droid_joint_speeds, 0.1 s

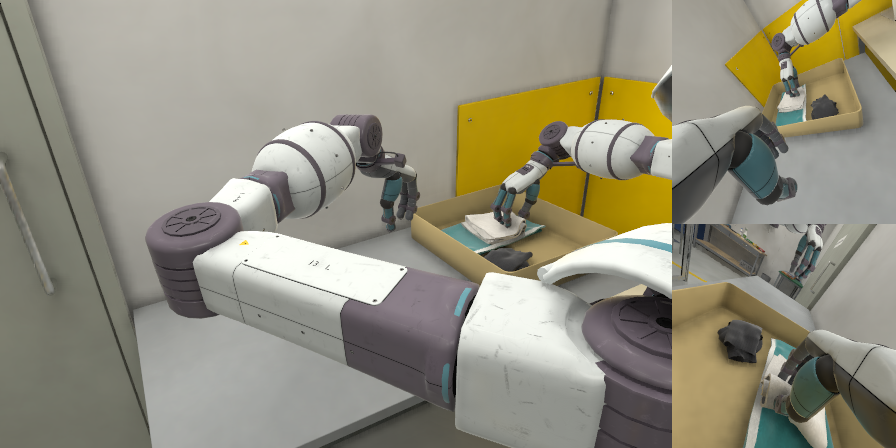R joints 104 45 -76 44 127 -83 -90, 863 -418 65, 1 16 -99, 11 98 16, 24, tips 21 36 153, 30 80 155, 6 80 155. L joints 120 37 -86 95 94 -57 -5, 781 6 220, 0 0 -100, -47 88 0, 46, tips 21 -25 153, 29 -91 154, 6 -91 154. Torso joints 406. Base. Camera -85 524 704, 83 -35 -44, -42 -90 -8

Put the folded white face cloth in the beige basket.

[0.00, 0.00, 0.01, -0.03, 0.00, -0.02, -0.02, 0.64, 0.006, -0.018, 0.005, 0.000, 0.035, 0.003, 0.000, 0.034, 0.003, 0.00, 0.00, 0.00, 0.00, 0.00, 0.00, 0.00, 0.62, 0.000, 0.000, 0.000, 0.000, 0.000, 0.000, 0.000, 0.000, 0.000, 0.000, 0.000, 0.000, 0.00]
